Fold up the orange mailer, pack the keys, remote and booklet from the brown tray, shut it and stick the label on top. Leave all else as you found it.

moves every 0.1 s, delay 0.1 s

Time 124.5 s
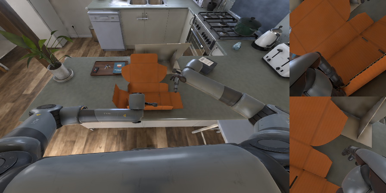C557 R553640361478593469511533594096t517464607i532630606m506631608r479631604e610580275 L494645324500599490503490401000t517470622i523456622m506456623r487452620e407588280 E496557

R480514499 Li499507497m500505497
R473506497
R472500494
R481492487
R491487480e509495493
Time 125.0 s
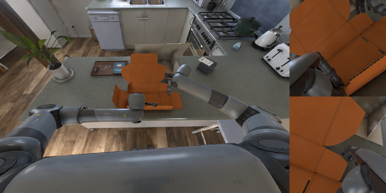C557 R542647360478593470512534593096t517464607i532630606m506631608r479631604e604586278 L494644324500599490503490401000t517471622i523456622m506456623r487452620e407588280 E496557

R498487476
R499491475
R498497477i500498502
R496501481500502499500
R494504484503504499500i500497502
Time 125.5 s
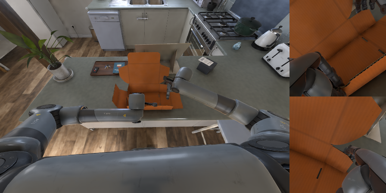C557 R539641348478593470512533594096t517464607i532631605m506631608r479631604e609584272 L494644324500599490503490401000t517471622i523456622m506456623r487452620e407588280 E496557

R491507486505505499500
R488508488508504498500i500497502
R487510490511503497500
R490513494514502496500i500498502
R493513497515502497500
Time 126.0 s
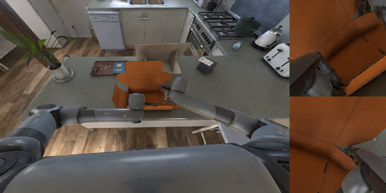C557 R535645341479597485521519596096t517464607i532630606m506631608r479631604e609589265 L494644324500599490503490401000t517471622i523456622m506456623r487452620e407588280 E496557

R495513498510501498500
Rt505500501
Rt506500501i500497502
R497514503t507500501 L500504502
Rt508500501
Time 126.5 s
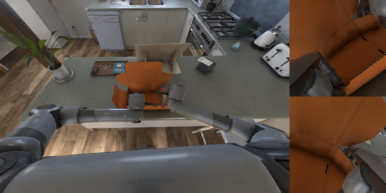C557 R533645341481598495521509597096t512463605i532630606m506631608r479631604e609591263 L494645325500600490503490401000t517470622i523456623m506455623r487452620e406588281 E496557

R497513502t509500501
Rt510500501
Rt511500501i500498501 Lt503487497i500505498
R497513502 Lt501495499i500502499m500502499
Rt511500501 Lt500501500i500499500m500499500
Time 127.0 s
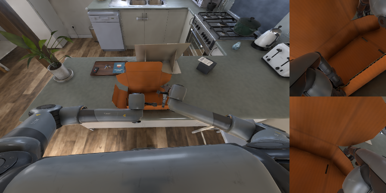C557 R533645341481598495521509597096t514463605i532629607m506631608r479631604e608591263 L493644325500600490504490401000t517470622i523456623m506455623r487452620e406588281 E496557

Rt511501502i500499501 Lt500501500i500498501r500498500
Rt510501501 Lt500501499i500497500m500498500r500497500
Lt500501499i501493501m500497500r500496500
Rt503501502 Lt500505500i501492500m500493501r499494500
Rt501502502 Lt501510501i502476500m500481502r498483501
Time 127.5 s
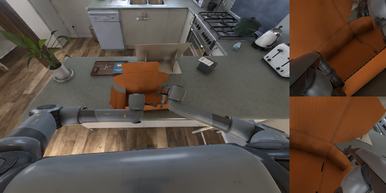C557 R533646340481598496521508597096t523462606i532629607m506631608r479631604e609591262 L494645324500599490503490401003t516473622i523454623m506453623r487449620e406588280 E496557

R500510501 L500501501t501514501i503472499m500477502r498479501
Rt499502501 Lt500516501i502475501m500476501r498478500
Rt497502501i500499500 Lt500517501i502480501m500479500r498480500
Rt497502502i500500499 Lt500518500i502483501m500482500r499485500
Rt496502502i500501500 Lt500516500i502482500m500480500r498482500
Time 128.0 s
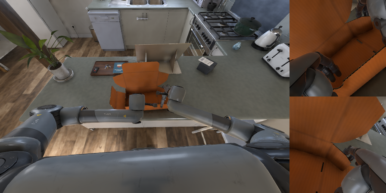C557 R532646340481598497522508597096t521462606i532629607m506631608r479631604e608591262 L494645324500599490503490401058t517494624i527419625m506421625r484420621e407588280 E496557

Lt500512499r499486500
Rt496502502i500500501 Lt500505500
Rt496502501 Lt500499500
Rt495502501i500498501 Lt500497500
Lt500495500m500499500
